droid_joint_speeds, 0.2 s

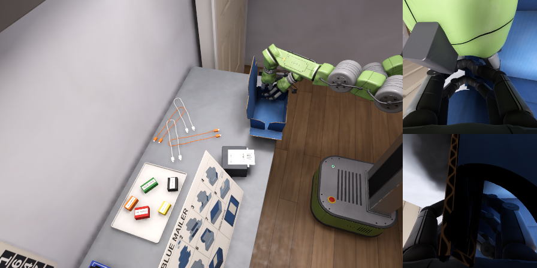R joints -12 -8 48 64 14 -71 -63, 660 -95 38, 70 6 -72, -9 100 0, 22, tips 19 -19 147, 18 19 146, -18 19 146, -18 -19 146. L joints -21 56 22 15 44 -102 -32, 664 -89 87, 4 -24 -97, -8 97 -25, 0, tips 19 -2 144, 18 -11 146, -18 -11 147, -18 0 145. Torso joints 685. Base. Camera 579 966 1036, 27 -55 -79, -94 -32 -9

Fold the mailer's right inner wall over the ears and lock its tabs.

[-0.01, 0.00, 0.00, 0.00, -0.01, 0.00, 0.01, 0.82, 0.000, 0.000, 0.000, 0.000, 0.000, 0.000, 0.000, 0.000, 0.000, 0.000, 0.000, 0.000, 0.00, 0.00, 0.00, 0.00, 0.00, 0.00, 0.00, 1.00, 0.000, -0.011, -0.011, 0.000, 0.010, -0.010, 0.000, 0.010, -0.010, 0.000, -0.010, -0.010, 0.000, 0.000, 0.000, 0.00]
